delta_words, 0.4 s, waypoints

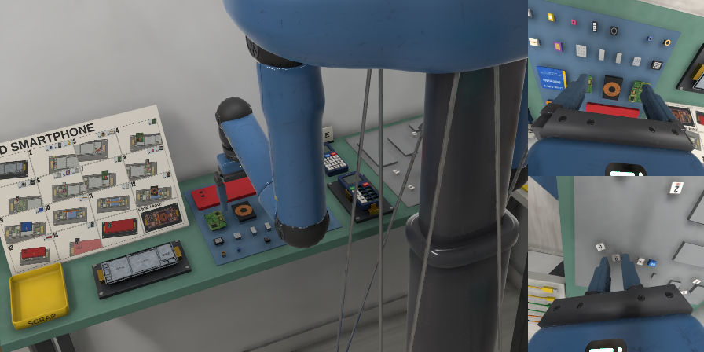R 377 970 1399, 0 100 0, -69 0 72, 23. L -129 923 1245, 0 100 0, -94 0 -34, 94. Base. Camera 1006, -5 57 82, 100 9 0

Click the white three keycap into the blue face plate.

R left 1 down 17 away 1 tipaway 0 L right 0 B500500500
